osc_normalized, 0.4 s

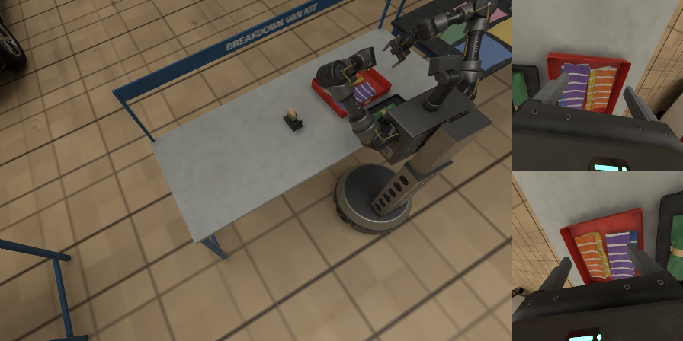R 484 -181 249, 38 0 -92, -92 -2 -38, 100. L 479 163 250, 38 0 -92, 92 1 38, 100. Base. Camera -349 995 1407, 44 -13 -89, -45 -89 -9

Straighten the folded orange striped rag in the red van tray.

[-0.291, -0.136, 0.166, 0.008, -0.141, -0.013, -0.82, -0.284, 0.154, 0.164, 0.008, -0.134, 0.000, -0.82, 0.000, 0.000, 0.000]
